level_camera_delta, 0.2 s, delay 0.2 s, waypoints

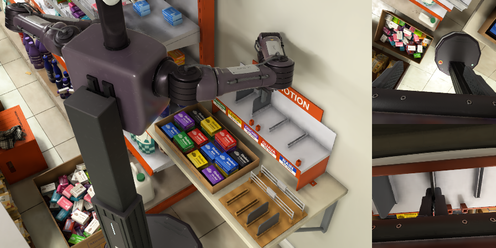R 259 1214 1310, 0 100 0, 57 0 -82, 3. L -386 1182 1376, 0 100 0, 86 0 -52, 110. Base. Camera 2240, -4 72 70, 100 5 0

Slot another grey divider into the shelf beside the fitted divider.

R500524498501501500497 L500500499500500500500 B500500500
